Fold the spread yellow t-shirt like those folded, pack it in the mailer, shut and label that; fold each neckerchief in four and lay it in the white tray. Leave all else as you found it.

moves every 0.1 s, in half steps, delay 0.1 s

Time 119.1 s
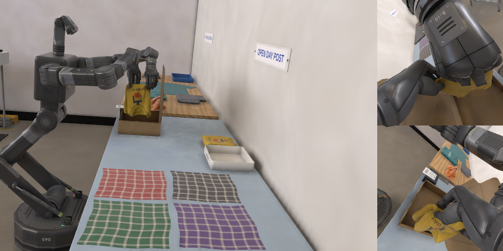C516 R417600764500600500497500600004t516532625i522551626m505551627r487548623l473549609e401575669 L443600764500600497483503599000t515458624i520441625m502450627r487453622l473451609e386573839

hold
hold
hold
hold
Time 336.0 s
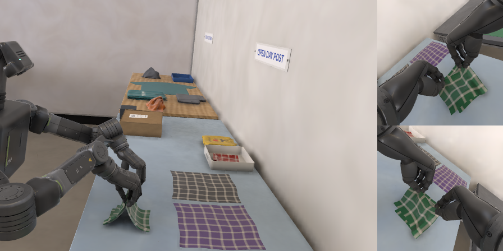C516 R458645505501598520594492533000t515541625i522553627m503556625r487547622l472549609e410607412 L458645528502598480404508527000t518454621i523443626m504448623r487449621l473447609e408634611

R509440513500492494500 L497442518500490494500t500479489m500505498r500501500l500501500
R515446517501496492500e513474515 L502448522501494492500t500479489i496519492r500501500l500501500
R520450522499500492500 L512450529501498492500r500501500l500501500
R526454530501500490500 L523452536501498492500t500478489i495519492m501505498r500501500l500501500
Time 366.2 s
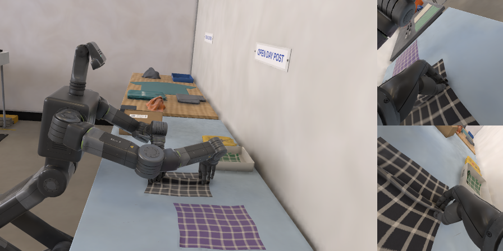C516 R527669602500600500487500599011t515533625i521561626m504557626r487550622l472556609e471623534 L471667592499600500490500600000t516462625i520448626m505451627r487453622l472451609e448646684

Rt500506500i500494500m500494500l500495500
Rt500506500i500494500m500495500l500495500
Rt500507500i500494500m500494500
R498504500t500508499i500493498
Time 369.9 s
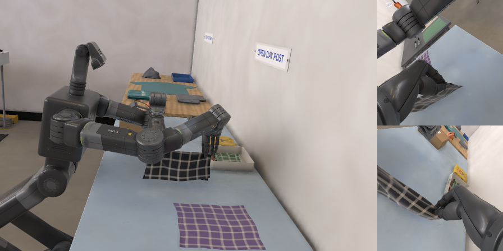C516 R526633594500600500490500599000t515540625i520553626m504550626r487547621l472549609e472606527 L469633588500600500490500600000t516462625i520448626m505451627r487453622l472451609e459627676

hold
hold
hold
hold
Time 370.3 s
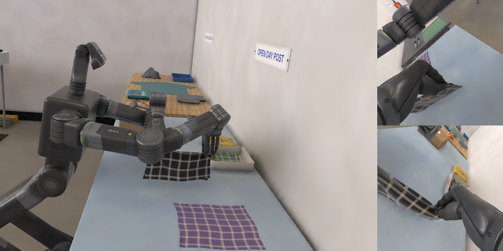C516 R526633594500600500490500599000t515540625i520553626m504550626r487547621l472549609e472606527 L469633588500600500490500600000t516462625i520448626m505451627r487453622l472451609e459627676

hold
R497506508498500500500 L497506508496500500500
R497516518496500500500 L497516518494500500500
R496528528494500500500 L496528530492500499500
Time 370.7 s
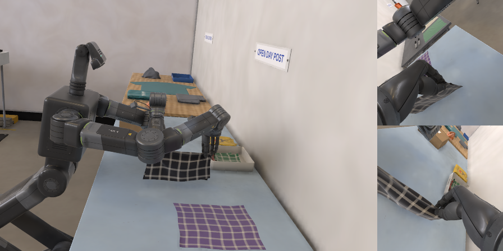C516 R526634594500600500490500599000t515540625i520553626m504550626r487547621l472549609e472606527 L469634589500600499490501600000t516462625i520448626m505451627r487453622l472451609e459627677

R495532536492500499500 L495534536490500499500
R495536540490500499500 L495538540488500499500
R493536542490500499500 L495536542486500499500
R493536542490500499500 L495536544486500499500
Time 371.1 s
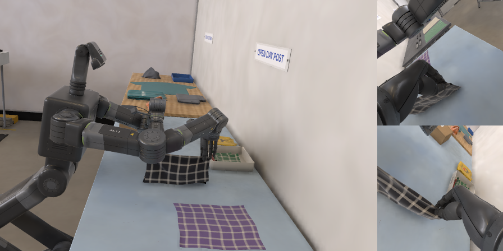C516 R525641601500600494490506599000t515540625i520553626m504550626r487547621l472549609e473608532 L468642595501600492490508599000t516462625i520448626m505451627r487453622l472451609e453635685

R495534542492500497500 L495536544486500499500
R495534540492500497500 L495536542488500499500
R495536540490500499500 L495536540488500499500
R495534540490500499500 L495536540486500499500
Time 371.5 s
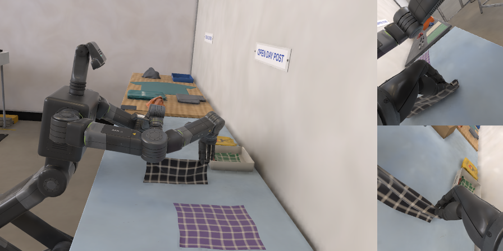C516 R524649609501599488490512599000t515540625i520553626m504550626r487547621l472549609e474610539 L467649604502598483490518598000t516462625i520448626m505451627r487453622l472451609e443644696

R495534540492500497500 L495536540486500499500
R495534540492500497500 L495536540488500499500
R495536540492500499500 L495534540488500499500
R493534540492500499500 L495536540490500499500
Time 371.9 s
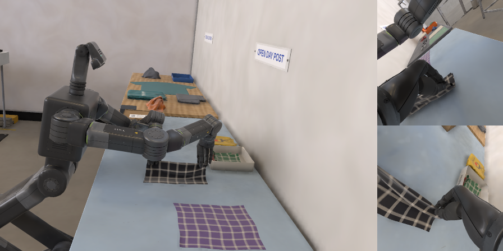C516 R524656617502598481490519598000t515540625i520553626m504550626r487547621l472549609e474612547 L467656611503596474490526596000t516462625i520448626m505451627r487453622l472451609e431650705

R493534540 L495536540492500499500
R495532540496500498500 L495534540494500500500
R495532538496500500500e494502550 L495532538494500500500
R496524530496500500500e495496544 L496526532496500500500
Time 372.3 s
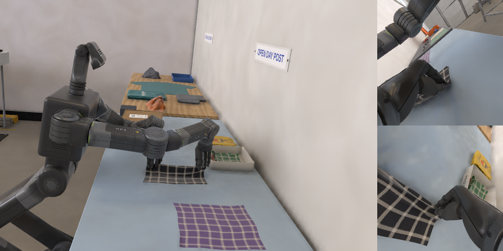C516 R523664625502597478490523597000t515540625i520553626m504550626r487547621l472549609e473614557 L466664620503595468491532594000t516462625i520448626m505451627r487453622l472451609e420653712

R497516520e496496530 L496518522498500500500
R497506510 L497508510
L498502502500500500500
hold
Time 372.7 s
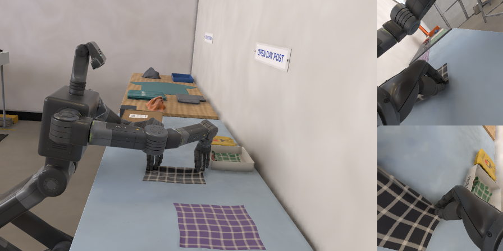C516 R522667629502597476490524597000t515540625i520553626m504550626r487547621l472549609e472613563 L465667624503594466491534594000t516462625i520448626m505451627r487453622l472451609e414653716

hold
L498498498
hold
L498498496
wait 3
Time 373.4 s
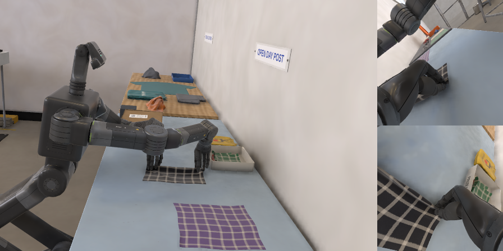C516 R522667629502597476490524597000t515540625i520553626m504550626r487547621l472549609e472613563 L465667623503594466491534594000t516462625i520448626m505451627r487453622l472451609e414653716

Rt502522491i500487495m501495497r500501500l500502500 Lt502476491i500512495m499506496r500498500l500498501
Rt501509496i500497498m500504499r500509501l499508501 Lt501490495i501502498m499497498r500492500l499493501
Rt500493499i500509499m500512500r500513500l500517500 Lt500505498i501488500m499488500r500483500l499483501
Rt500487500i499511499m500512500r500515500 Lt499512499i500485500m500485499r500480501l500483500
Rt500485500i500513499m501513499r500511500l501508499 Lt499514501i500487500m500486500r500489500
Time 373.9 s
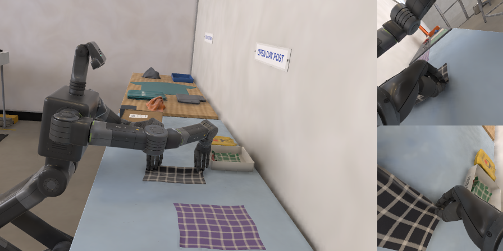C516 R522667629502597476490524597004t515538624i521557625m504558626r487558622l472561610e472613563 L465667623503594466491534594005t516462623i521441626m504443626r487441622l471439610e414653716

Rt500492500i500507500m500507499r500507500l501506500 Lt500508501i500495500m500493500r500496499l501495499
Ri500502500m500503500
Li500501500
hold
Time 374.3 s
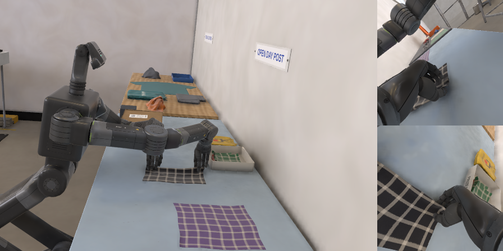C516 R522667629502597476490524597024t515527624i521566625m504567625r487567622l473569610e472613563 L465667623503594466491534594025t515473625i521433626m504433625r487433621l472431609e414653716

Lt500499500
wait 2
R498498500502500500500 L498498500504500500500
R498500504510500501500 L498500502510500501500
R495502510518500501500 L497500508520500502500
R495502514526500502500e502518472 L497500514528500502500
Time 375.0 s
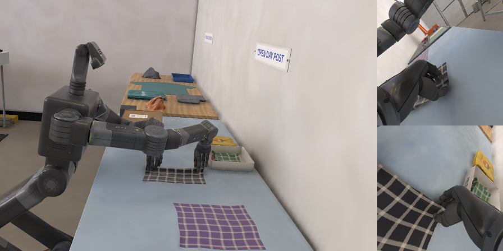C516 R522667630502598480490520597024t515527624i521566625m504566625r487567622l473569610e472614563 L465667624503595470490530595024t515472625i521433626m504433625r487433621l472431609e415652716

R495500520530500502500 L498498522532500502500
R494498524530500502500 L496500528530500502500
R492498531526500502500e498516494 L495498534526500502500
R491496535520500502500 L495496540520500502500
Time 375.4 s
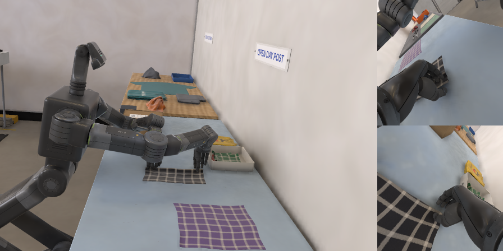C516 R521668635500600499490501599024t515527624i521566625m504566625r487567622l473569610e473618558 L465668630501600490490510599024t515472625i521433626m504433625r487433621l472431609e420648716

R490492529514504501500 L495492538514498501500
R491490517508506501500 L498490530510494501500
R490484503506510500500 L502484522506488500500
R488474495504514500500 L509476517502484500500
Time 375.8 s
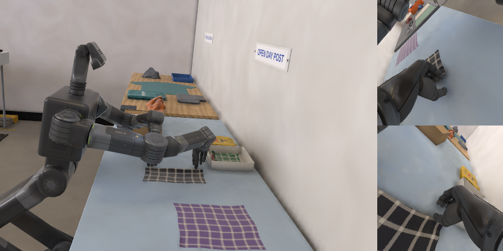C516 R520667641499600508492492599024t515527624i521566625m504566625r487567622l473569610e472620557 L464667637500600499487501599024t515472625i521433626m504433625r487433621l472431609e420644719

R487466491502516500500 L515466513500480500500
R485456489500516500500 L519456511500480500500
R487456487500514500500 L521454508500482500500
R489462487500512500500 L518462503502486500500
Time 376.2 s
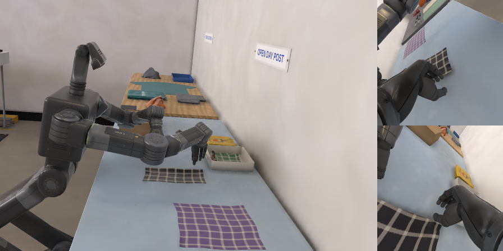C516 R517660640500600509503491600024t515527624i521566625m504566625r487567622l473569610e473618550 L468660641500600500474500597024t515472625i521433626m504433625r487433621l472431609e420641721

R491476489 L512476499
L506488498
L500494500
hold
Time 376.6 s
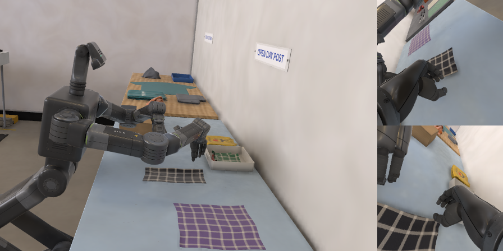C516 R516656638500600509507491599024t515527624i521566625m504566625r487567622l473569610e474615546 L470656641500600500470500595024t515472625i521433626m504433625r487433621l472431609e423639720

hold
R496494480500506500500t500497500i500503500m500503500r500503500l500503500 L504496496498492500500t500503500i500498500m500498500r500498500l500498500
R493492457500514502500t500496500i500504500m500504500r500504500l500504500 L510492495498486502500t500504500i500496500m500496500r500496500l500496500
R489488433500522504500e494490425 L517488493496478502500
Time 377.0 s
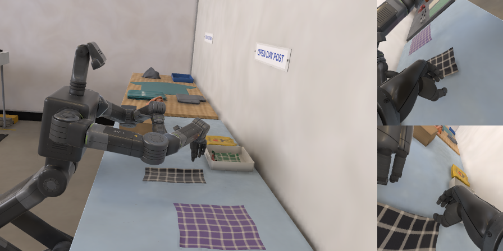C516 R516656636500600509510491599027t515526624i521568625m504568625r487569622l473571610e474615545 L471656641500600499467500594027t515474625i521432626m504432625r487432621l472430609e423639721

R484486423502526506500e489486413 L521486492496474504500
R482488420502530506500 L523488492496470504500
R482490424502530506500 L523490492496470504500
R481492430502530506500 L523492490496470504500
